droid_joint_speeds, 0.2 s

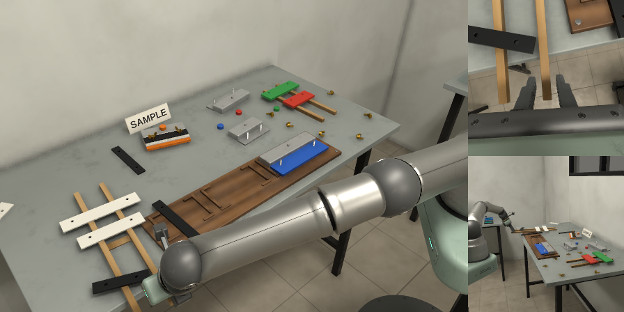R joints -47 75 -39 41 10 64 80, 705 331 23, 32 -34 -88, -73 -68 0, 30. Torso joints 535. Camera 481 813 768, 13 -78 -61, -99 -17 0

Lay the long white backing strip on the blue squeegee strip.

[0.26, -0.06, 0.10, -0.34, 0.11, 0.41, 0.00, 0.49, 0.000]
